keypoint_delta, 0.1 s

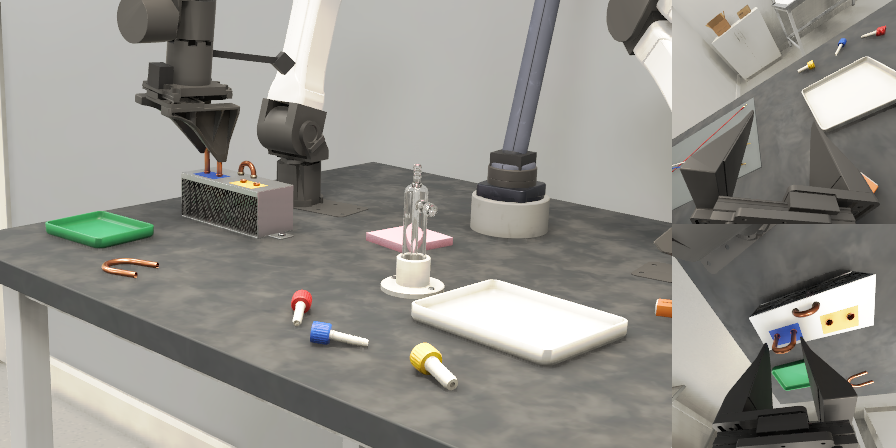R -152 267 1419, -8 100 6, 60 9 -80, 41. L 331 247 988, -73 34 -60, -32 60 73, 75. Camera 362, 1 25 97, 100 -2 0

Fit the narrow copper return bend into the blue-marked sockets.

R500500501502499500502499500 L500500500
